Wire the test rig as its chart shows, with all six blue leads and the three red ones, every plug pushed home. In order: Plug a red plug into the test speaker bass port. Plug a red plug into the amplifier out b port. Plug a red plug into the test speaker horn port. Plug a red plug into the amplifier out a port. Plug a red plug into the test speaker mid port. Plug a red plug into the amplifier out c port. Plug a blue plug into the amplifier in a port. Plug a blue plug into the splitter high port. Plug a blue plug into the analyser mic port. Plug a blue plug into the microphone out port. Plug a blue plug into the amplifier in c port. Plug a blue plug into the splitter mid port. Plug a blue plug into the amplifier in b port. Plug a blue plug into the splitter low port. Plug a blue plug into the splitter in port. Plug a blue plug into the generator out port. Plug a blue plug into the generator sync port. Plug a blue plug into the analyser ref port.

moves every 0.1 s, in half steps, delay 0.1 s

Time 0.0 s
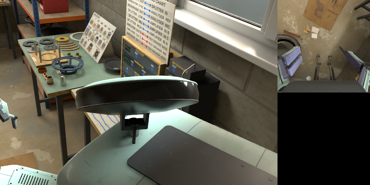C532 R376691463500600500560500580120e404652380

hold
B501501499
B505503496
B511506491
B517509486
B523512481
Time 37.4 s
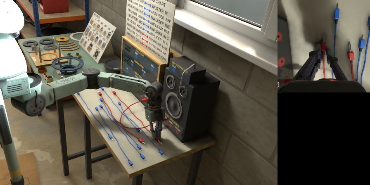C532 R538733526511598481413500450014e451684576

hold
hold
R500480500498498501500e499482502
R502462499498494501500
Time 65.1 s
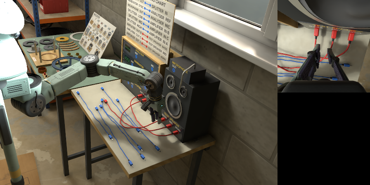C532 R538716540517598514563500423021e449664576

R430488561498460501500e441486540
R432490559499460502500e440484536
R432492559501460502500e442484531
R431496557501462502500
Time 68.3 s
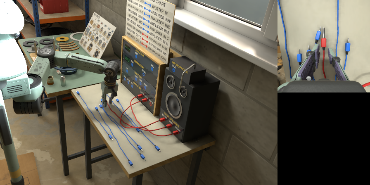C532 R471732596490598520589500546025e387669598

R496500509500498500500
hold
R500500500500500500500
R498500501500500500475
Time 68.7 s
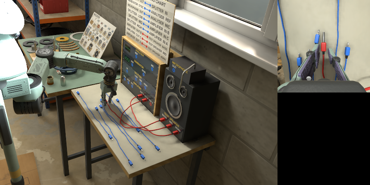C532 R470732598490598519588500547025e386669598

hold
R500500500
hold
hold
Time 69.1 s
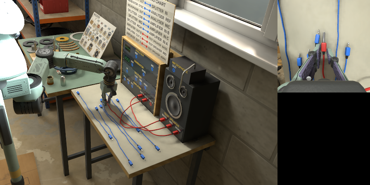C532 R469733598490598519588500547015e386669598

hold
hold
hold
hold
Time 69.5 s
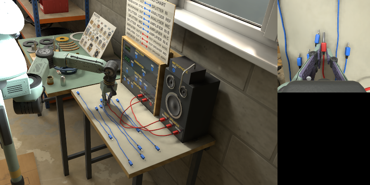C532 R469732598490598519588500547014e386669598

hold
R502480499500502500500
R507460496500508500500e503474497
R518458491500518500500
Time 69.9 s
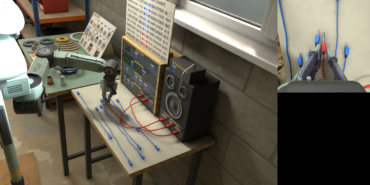C532 R470730598490598520589500546014e386669598

R527468484500530500500
R534476482500536500500
R536478481500538500500
R538480481500538500500
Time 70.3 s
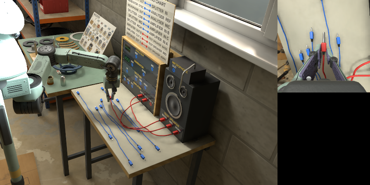C532 R476723595495598521597500525014e389665598

R540480480500538500500e527492499
R542482480498540501500e524488497
R540484478498540501500
R540486478500538500500
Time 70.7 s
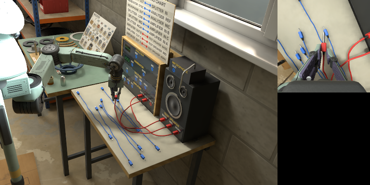C532 R484719591500598521600501497014e395663597

R542488478499538498500
R543490477499540498500
R544492479500540500500
R543494477500540500500
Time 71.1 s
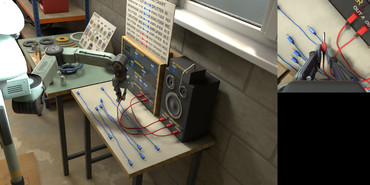C532 R493717586506598520595500469014e401663597

R543498477500538500500e532500495
R542500478500538500500e530502496
R543500477500540500500e530504496
R543502477499540498500e529504494
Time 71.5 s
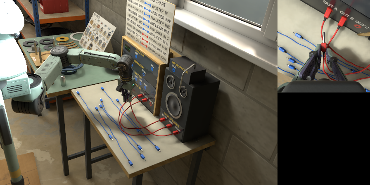C532 R502716582511598517582501443014e408664596

R542504478500538500500e529506494
R542504478500538500500
R542504478500536500500
R539510483500532500500
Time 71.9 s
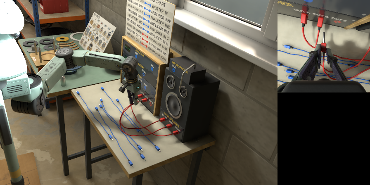C532 R511717577515598513563501423014e414665595

R535514490500526500500
R530520502499514498500
R523522508
R512514507
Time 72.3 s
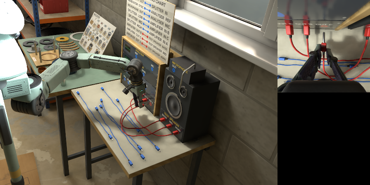C532 R518720576517598511551500414014e420669594

hold
hold
hold
R507498504500502500500
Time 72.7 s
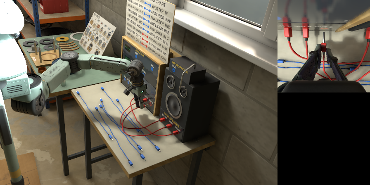C532 R519722576518598511551500414014e421670593

R512498507
R515498508
R515500510e513492494
R518500512
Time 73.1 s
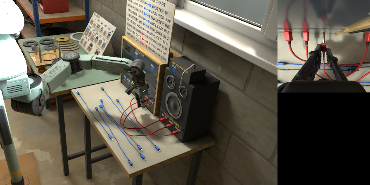C532 R521721578518598511550500414014e422670593

R520500511
R520500511
R524500512501500498500
R522500512
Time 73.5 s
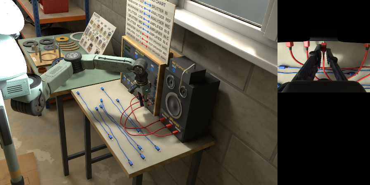C532 R525721580517598510550500414014e426669591

R525502514
R522502512503500495500
hold
hold
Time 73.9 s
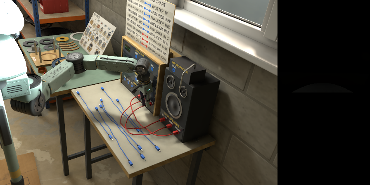C532 R527721581517598511551501414014e428670590

hold
R504500501501500498500
R499500498499500498500
R498500499
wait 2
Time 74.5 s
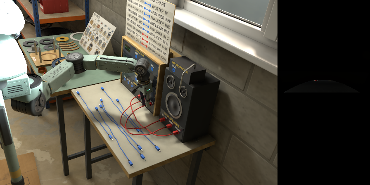C532 R527721581518598511551500414014e428670591

R498500499501500502510
hold
hold
hold
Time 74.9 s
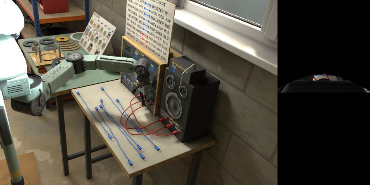C532 R527721581517598511551501414022e428670591

R495492495
R482478488
R475468478500504500497
R474468468500512500500e481480505
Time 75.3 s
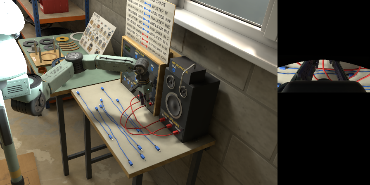C532 R525720580517598511551501414024e427669591

R489474455500522500500e494480500
R507482450500532500500
R520488446498536501500
R520490446498536501500
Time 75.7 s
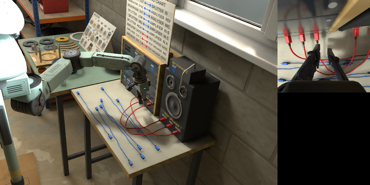C532 R523714571519598509537501407021e425666591

R519492443500538500500
R515498444500538500500
R515502442500538500500e522504490
R513504442500538500500e520504490
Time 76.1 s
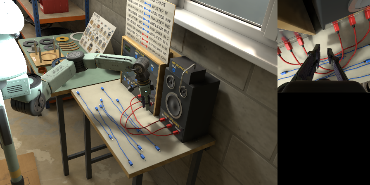C532 R527712560520598503511501401021e431667589

R512506440500538500500e525502487
R510510441500538500500
R511514443500538500500
R511514443498538501500
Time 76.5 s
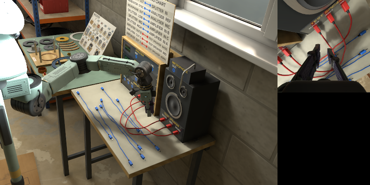C532 R529714548520598498484501401021e436668586

R511514445498536501500
R511516445500536500500
R511516445499538498500e528508482
R511516443499540498500
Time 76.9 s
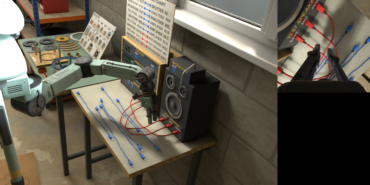C532 R532717536518598492458500409021e442671583

R511516445500538500500
R511518445500536500500
R513518444498538501500
R513518444498538501500e534510472
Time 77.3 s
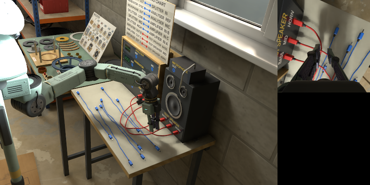C532 R534720524516598487435501424021e448674578

R512516449500534500500
R510514454499530498500
R508512462499524498500
R506508476500518500500
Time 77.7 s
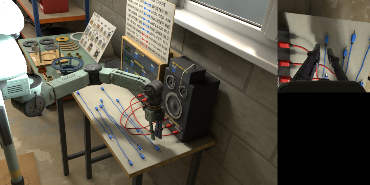C532 R537724513512598483418500443021e455676573

R502504487500510500500
R500502494
R501500498
hold
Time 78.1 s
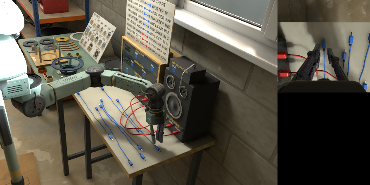C532 R538725510510598482413500451021e457677571

hold
R500510500498498499500
R500522500495496497500
R500528500496496499500
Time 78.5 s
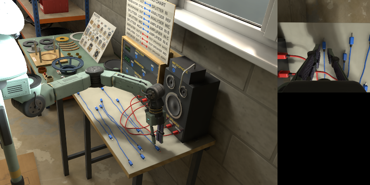C532 R538726510511598481414500450021e457678571

R499526498498496499500
R500522500e497506503
R500520500
R500512500
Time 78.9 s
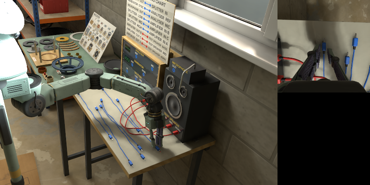C532 R538731509512597480415500448021e455681572

hold
hold
R500500500500500500479
hold
hold
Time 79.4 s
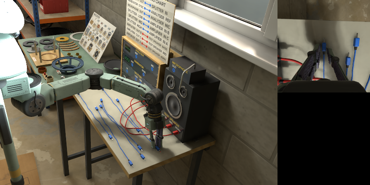C532 R538733509513597480415500448019e455682572

hold
hold
hold
hold
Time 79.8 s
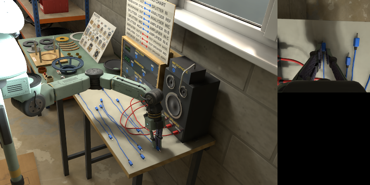C532 R538733509513597480415500448011e455682572

hold
hold
hold
R497480503
R488462510500496500500
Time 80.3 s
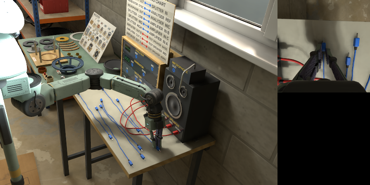C532 R538733509513597480415500448011e455682572

R460462528500486500500
R432472546501476502500e439482555
R415476560501470502500e419480565
R409478561499468502500e414484562
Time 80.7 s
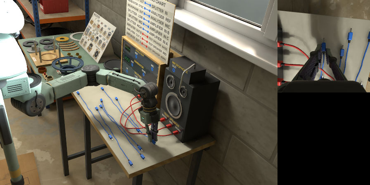C532 R530726515515597481420501440011e448678579

R405478562499468504500
R406476564501466504500
R406480564501466504500e404488542
R406478564501466504500e398484537
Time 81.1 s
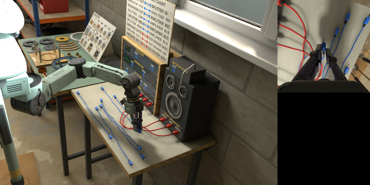C532 R511721527518597485436500423011e429676591

R406478564499468504500e393490533
R407478562499468502500e391492525
R411480559501470502500e393494518
R419482558501470504500e403488509
